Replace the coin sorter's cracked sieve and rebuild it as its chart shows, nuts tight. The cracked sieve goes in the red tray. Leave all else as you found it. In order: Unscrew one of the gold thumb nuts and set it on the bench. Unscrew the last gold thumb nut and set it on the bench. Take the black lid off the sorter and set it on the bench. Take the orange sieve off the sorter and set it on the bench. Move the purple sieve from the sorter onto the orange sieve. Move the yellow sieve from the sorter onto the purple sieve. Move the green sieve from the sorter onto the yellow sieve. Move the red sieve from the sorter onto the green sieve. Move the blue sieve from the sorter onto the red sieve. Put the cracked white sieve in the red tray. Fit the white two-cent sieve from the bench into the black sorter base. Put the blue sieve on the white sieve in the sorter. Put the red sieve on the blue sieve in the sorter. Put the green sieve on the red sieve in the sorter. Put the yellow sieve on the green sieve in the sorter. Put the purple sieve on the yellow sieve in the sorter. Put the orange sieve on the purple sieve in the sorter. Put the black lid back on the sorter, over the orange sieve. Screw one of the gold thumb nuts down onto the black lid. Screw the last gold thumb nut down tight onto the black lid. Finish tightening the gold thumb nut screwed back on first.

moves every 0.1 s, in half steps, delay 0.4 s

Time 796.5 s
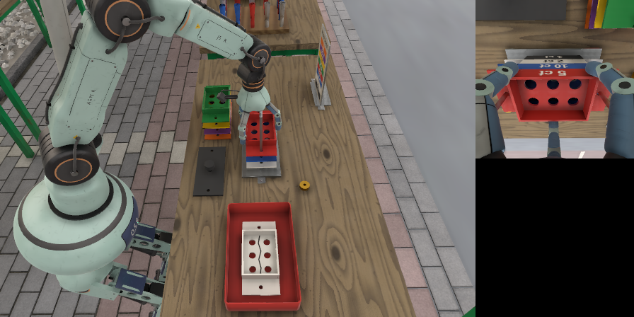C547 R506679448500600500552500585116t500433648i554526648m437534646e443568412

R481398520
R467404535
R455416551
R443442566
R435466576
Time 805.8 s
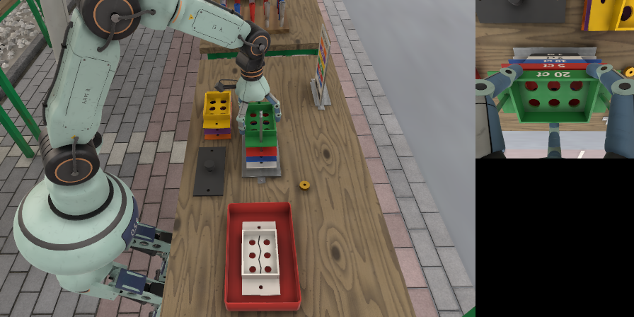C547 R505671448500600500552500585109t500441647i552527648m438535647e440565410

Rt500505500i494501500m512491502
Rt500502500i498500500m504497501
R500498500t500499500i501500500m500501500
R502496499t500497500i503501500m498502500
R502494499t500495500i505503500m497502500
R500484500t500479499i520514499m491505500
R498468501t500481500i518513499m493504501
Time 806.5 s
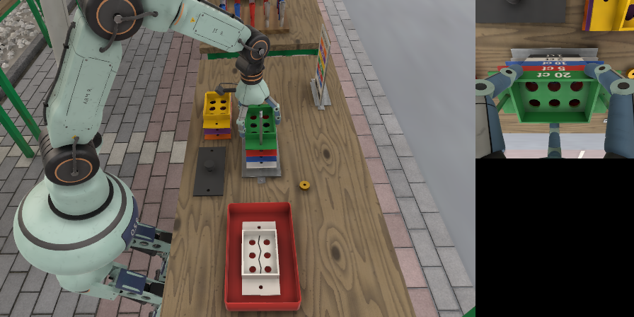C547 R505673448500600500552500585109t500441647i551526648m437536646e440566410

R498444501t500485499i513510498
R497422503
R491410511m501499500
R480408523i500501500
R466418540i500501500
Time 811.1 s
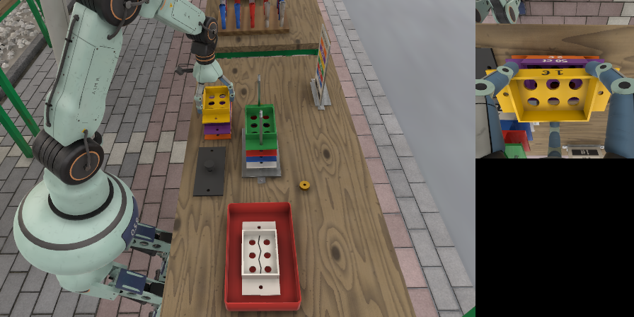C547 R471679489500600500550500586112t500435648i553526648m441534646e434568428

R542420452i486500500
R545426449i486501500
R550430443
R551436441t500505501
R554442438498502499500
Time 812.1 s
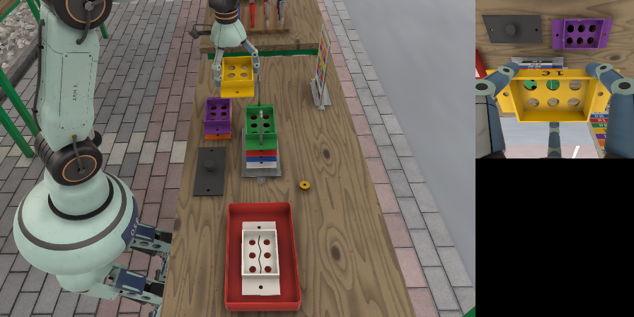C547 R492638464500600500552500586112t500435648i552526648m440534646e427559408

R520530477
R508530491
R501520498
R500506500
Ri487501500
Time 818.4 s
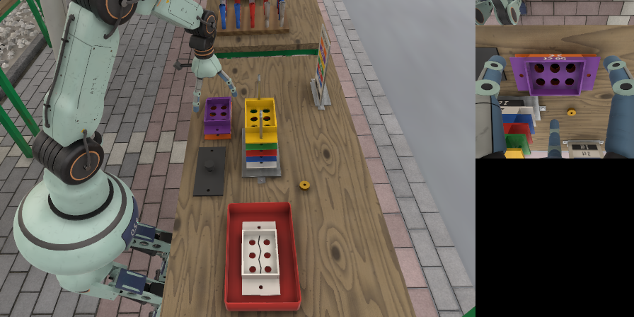C547 R470680489500600500551500586142t500418647i571541647m429541646e433567427

hold
hold
R501514498t500512499i490494500m511494500
R501528498
R502534499t500510499i490495500m511494500
R500532500500498500500t500507500i491495500m510495500
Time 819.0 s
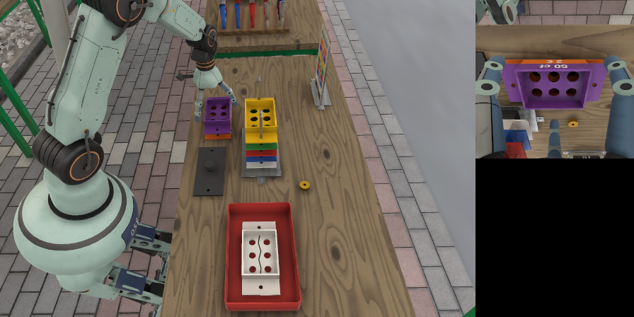C547 R470688490500600500551500586142t500418647i571541647m429541646e436570431

R500520500t500506500i490495500m500501500
Rt500499501i499500500m502499501
Rt500498501i496499501m509495502
Rt500503502i490495502m516491502
Rt500508502i486493502m518490502
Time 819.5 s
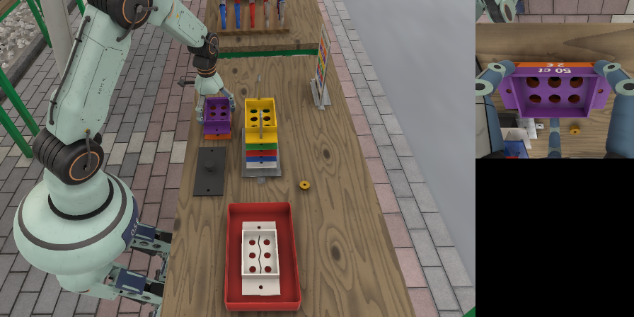C547 R470694489500600500551500586121t500431647i559534647m440534646e438573433

hold
Ri487496501
Rt500505501i488498501m518490502
Rm518490501
Ri488499500
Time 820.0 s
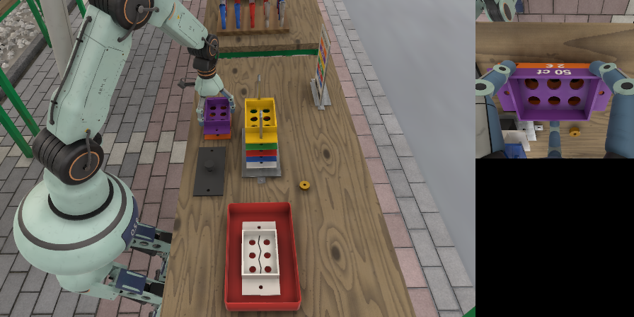C547 R470695489501600500551500586116t500432648i556529648m441534647e438573434

R500498500
R500486500i488500500m517491501
R500466500
R501440498
R505418494
R509404489
R516400483i488501501
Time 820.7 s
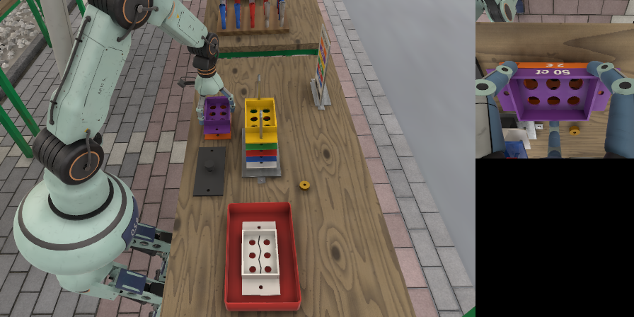C547 R470693489500600500551500586114t500433649i554527648m441533647e438572433

R523402474500502500500
R529404466
R535412458
R542418452
R546424446
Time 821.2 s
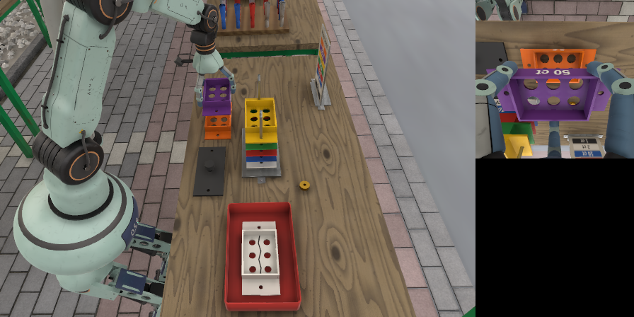C547 R473669486501600500551499586114t500433649i554528648m441533647e432565423

R550432443498502501500m518491501
R556438437i487501500
R559448432
R562458429t499505500
R564468428i489497501
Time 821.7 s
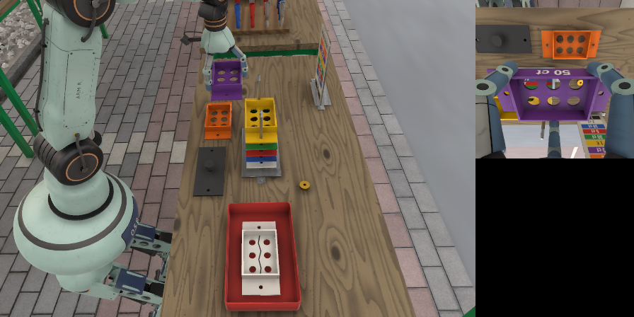C547 R484646474500600501551499586114t500433649i554528648m441533647e427560412

R559488434
R548508446t500505501
R529520466
R512526486m517491502
R503518497
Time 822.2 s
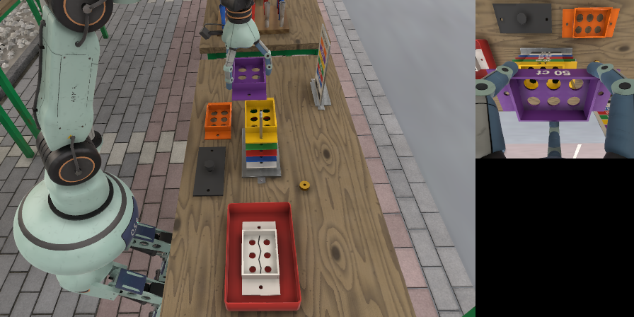C547 R500635455500600501552500585114t500433648i554528648m440533646e428559407

R500506500
hold
Ri488499500
R500500500
R500504500
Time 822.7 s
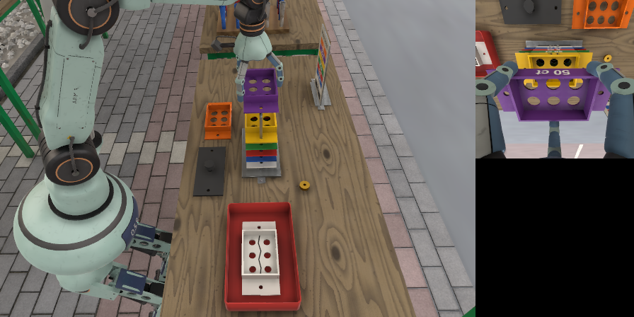C547 R506639448500600500552500585114t500434649i554527648m441533647e432560406

R500508500
R500508500m518490501
R500508500
R500508500
R500510500i488500501
R500510500
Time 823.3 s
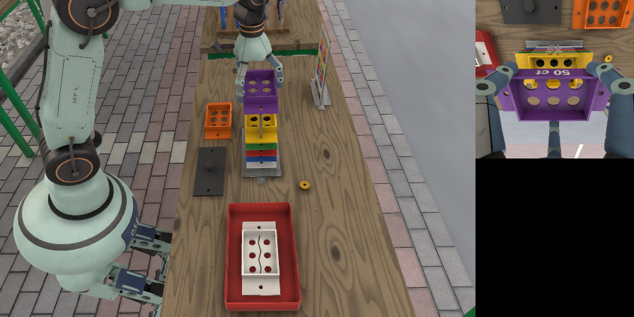C547 R506640448500600500552500585114t500434649i554527648m440533647e432560406

R500508500
R500508500i488500500
R500510500
R500510500
R500508500
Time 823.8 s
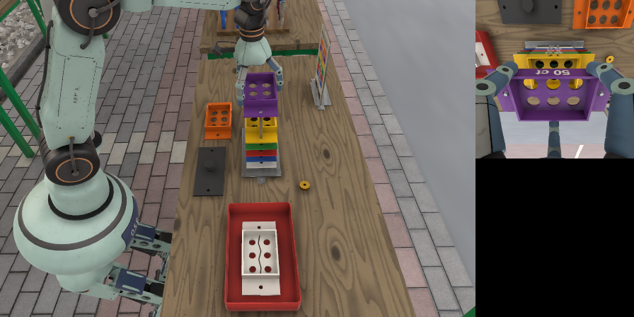C547 R506643448500600500552500585114t500434649i554527648m440533647e432561406

R500508500
R500508500
hold
hold
hold
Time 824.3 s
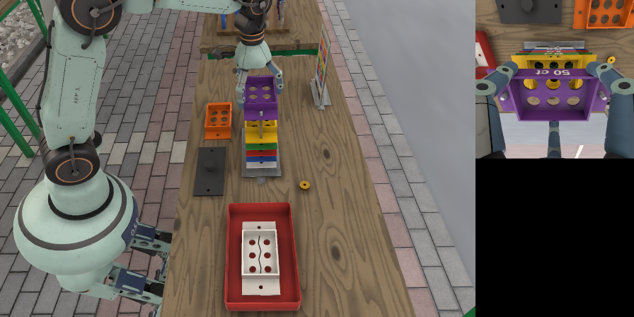C547 R506645449500600500552500585114t500434649i554527648m440533647e433561406

R500514500
R500532500
R500548500i488501501
R500554500
R500544500
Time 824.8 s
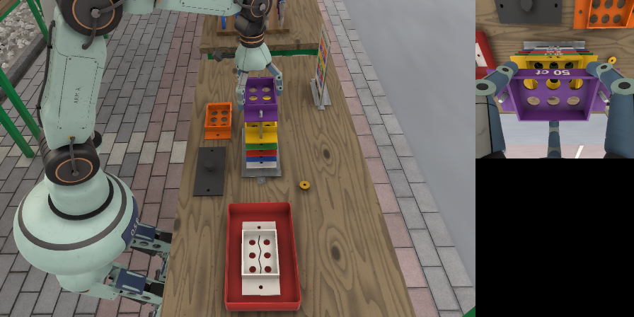C547 R506647449500600500552500585114t500434649i554527648m440533647e433561407

R500528500
R500512500
Ri488501500
hold
R500500500
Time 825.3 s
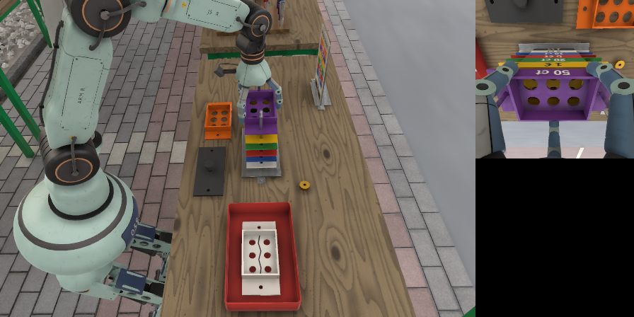C547 R506659449500600500552500585114t500434649i554527648m440533646e436563408

Rt500504501i492499501m513493502
Rt500501500i497500500m504498501
R500498500t500499500i501501500m499501500
Rt500497500i503502500m497501500
R500494500t500495500i504503501m496502500
R500482500t500485498i516512499m489507500
R498466501t500487498i515512498m491506500
R495446504i510509498m495504500
R489432512
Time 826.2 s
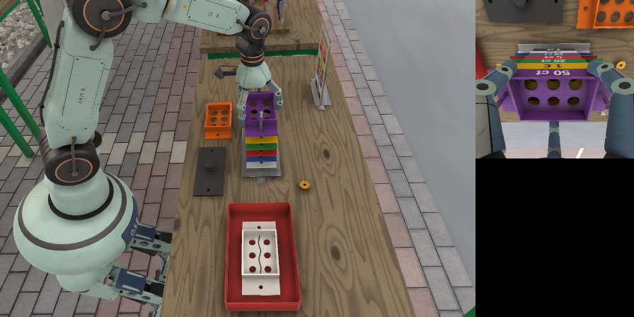C547 R506660449500600500552500585119t500431649i556528648m437535646e436563408

R473430533m501500500
R454442554
R439460569
R433480577
R433504577
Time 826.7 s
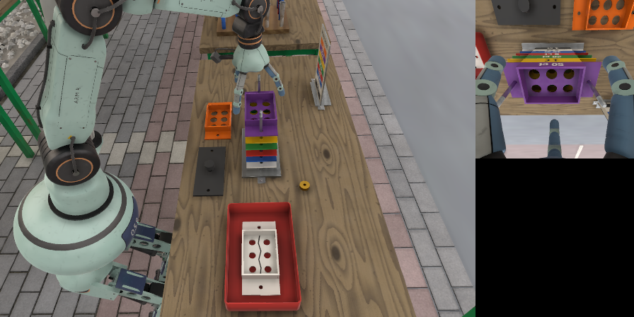C547 R504646451501600500552500585142t500417647i571540647m428541646e433561407

R435524576
R440544571
R446558562
R452572554
R458582546
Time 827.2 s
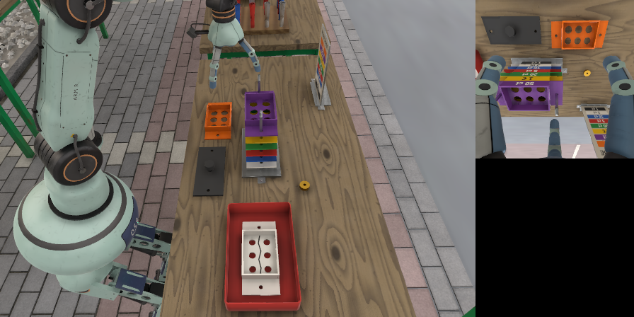C547 R487640470501600499552500585142t500417647i571541647m429541646e427559409

R467592537502498501500
R475598528
R484600522
R490600514
R492598509
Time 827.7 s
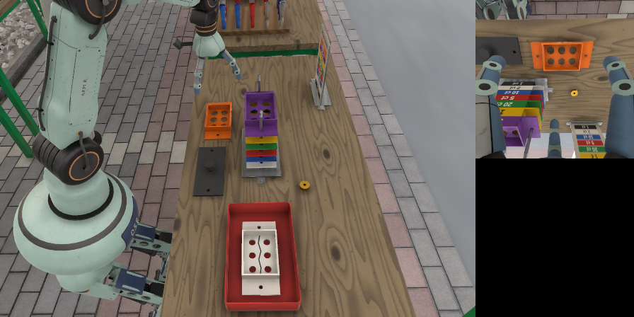C547 R474659485500600499552500585142t500417647i571541647m429541646e428561418

R497588505
R498568501
R500544500
R500520500
hold
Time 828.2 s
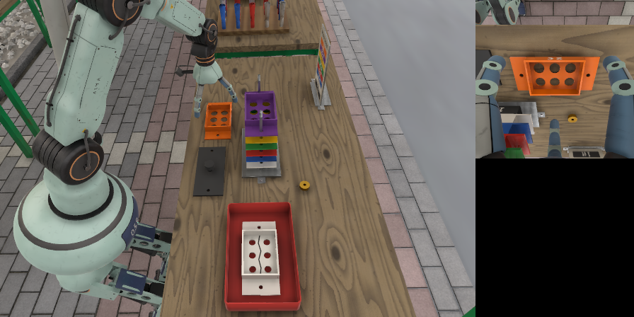C547 R470686490500600500551500586142t500417647i571541647m429541646e435569429

hold
hold
R500514500t500512500i490494500m511494500
R500528500
R501536498t500511500i491495500m510495500
R502532499t500507499i492496499m510495499
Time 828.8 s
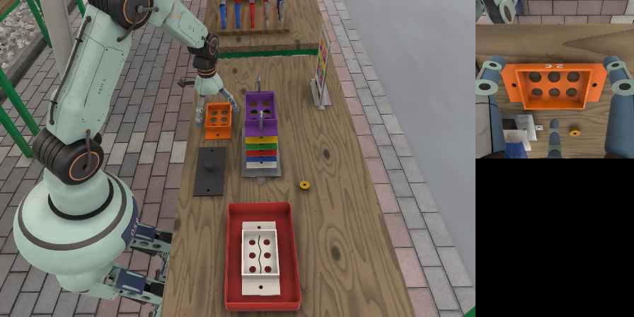C547 R470694490500600500551500586142t500417647i571541647m429541646e438573433

R500518500t500506500i491495499m499501500
R500506500t500499500i491495499
Rt500494500i494498500m502499501
Rt500500501i496499502m511494502
Rt500507502i491496502m517490502
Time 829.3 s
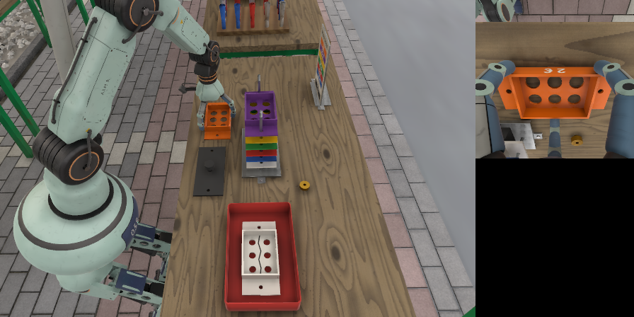C547 R470701489500600500551500586121t500431647i559534647m440534646e441576436

Rt500513501i486493501m520489501
Rt500511501
Rm519489501
hold
hold
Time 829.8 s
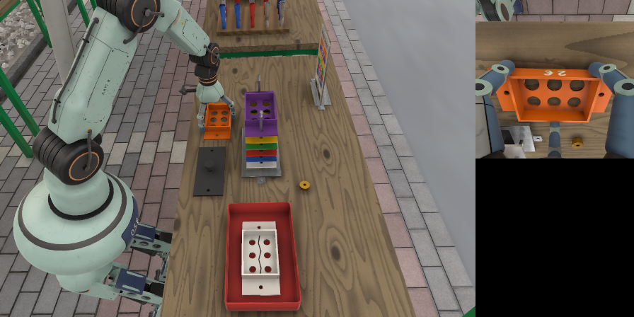C547 R470701489500600500551500586117t500430647i554530647m440534647e441576436

R500484500i487498500
R500462500
R500434500
R501410498
R505396494
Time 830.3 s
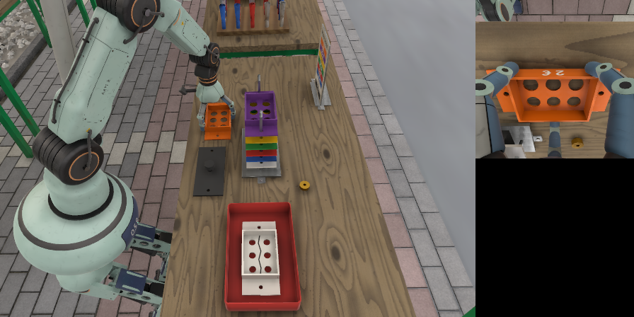C547 R470701489500600500551500586112t500435648i553525647m441534646e441576436

R509392489
R517394480i487500500
R526398469
R534404460
R539410455
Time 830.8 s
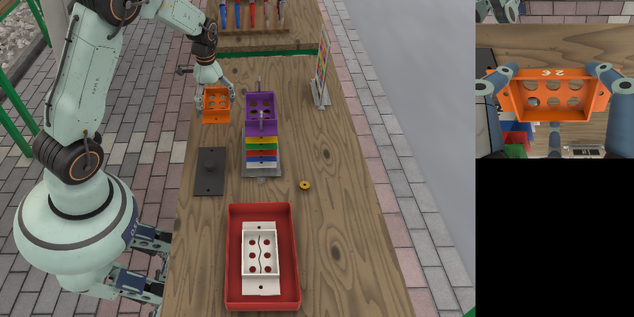C547 R471679489500600500551500586112t500435648i552525647m441534646e435568428

R546416446
R553424440
R555432435
R561440431
R565452426498502499500
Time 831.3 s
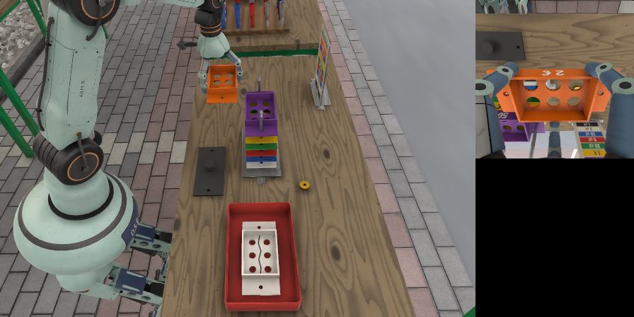C547 R479652479500600501551500586112t500435648i552525647m441534646e428561415

R567464423
R562484429
R554502438
R534520460
R516528483
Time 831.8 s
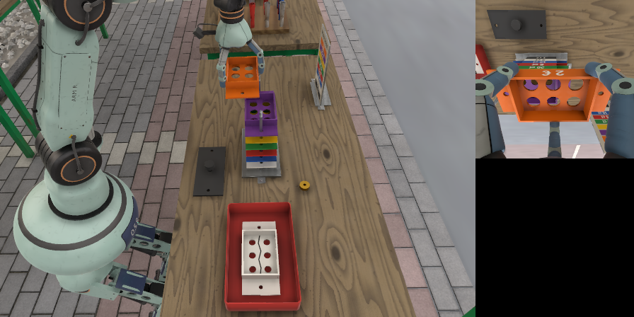C547 R496636460500600500552500586112t500435648i552526647m441534646e428559407

R503520497
R500506500
Ri486501500
hold
hold
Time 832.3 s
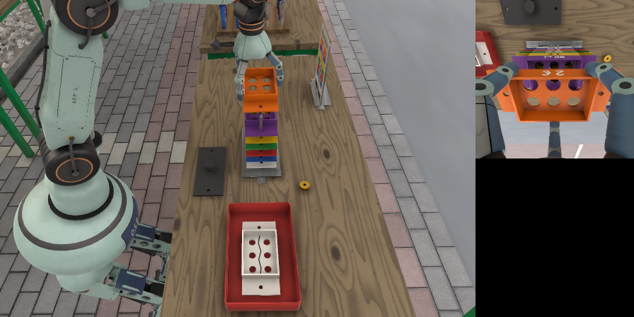C547 R506639448500600500552500585112t500435648i552526647m441534646e431560406

R500504500
R501508502i488497501
R501510502
R500508500
R500508500
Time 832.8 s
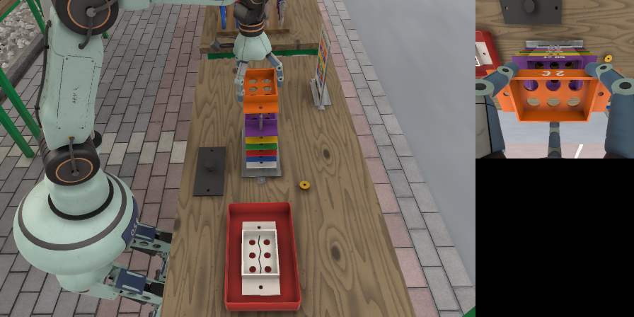C547 R506639448500600500552500585112t500435648i552526647m440534646e431560406

R500508500
R500510500
R500510500i488499500
R500510500
R500508500
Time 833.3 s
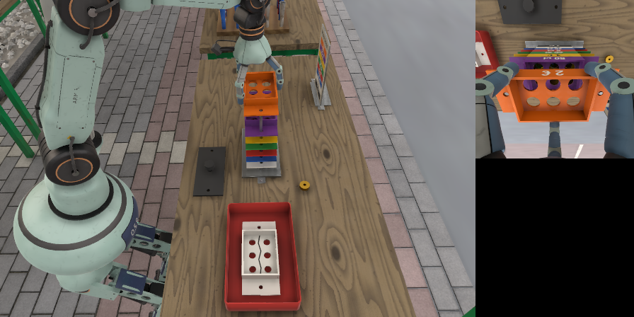C547 R506642449500600500552500585111t500435648i552525648m440534646e432561406

R500508500
R498510501i488500500
R500510500
R500508500
hold
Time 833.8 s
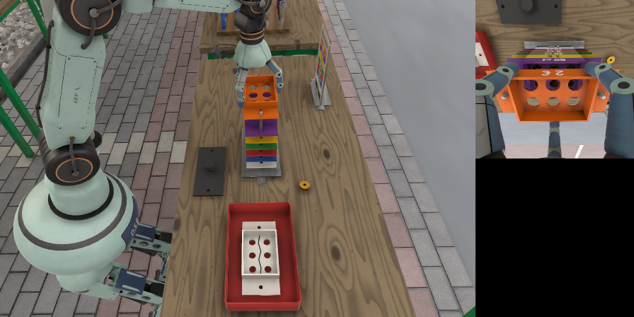C547 R506645449500600500552500585111t500435648i552525648m440534646e432561406

hold
hold
R500516500
R500530500
R500532500
R500524500i487501500m519489502
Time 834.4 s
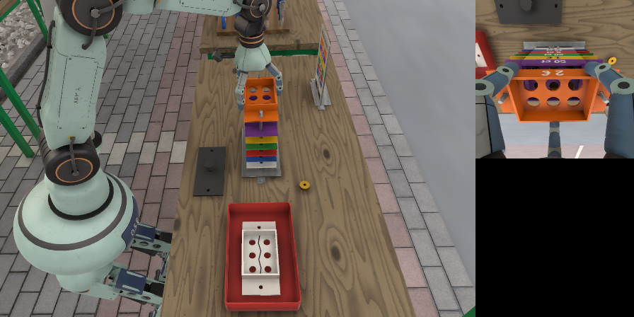C547 R506647449500600500552500585111t500435648i552525648m440534646e433561407

R500514500
hold
R500500500
hold
Rt500505501i491499500m515492502
